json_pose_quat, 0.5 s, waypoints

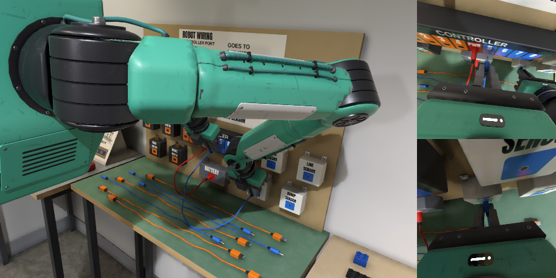R 646 -185 886, 55 0 -83, 0 -100 0, 11. L 618 -29 1002, 59 1 -81, 0 -100 -1, 11. Base. Camera -145 -589 1385, 75 57 -35, 62 -79 5
{"right": {"position": [0.646, -0.185, 0.886], "rotation": [0.001, -0.957, -0.002, -0.289], "gripper": 0.011}, "left": {"position": [0.618, -0.029, 1.002], "rotation": [0.004, -0.950, 0.003, -0.311], "gripper": 0.011}, "base": [0.000, 0.000, 0.000]}

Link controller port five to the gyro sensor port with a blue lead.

{"right": {"position": [0.647, -0.186, 0.885], "rotation": [0.000, -0.955, -0.002, -0.297], "gripper": 0.000}, "left": {"position": [0.620, -0.029, 1.000], "rotation": [0.004, -0.951, 0.003, -0.310], "gripper": 0.000}, "base": [0.001, 0.000, 0.001]}
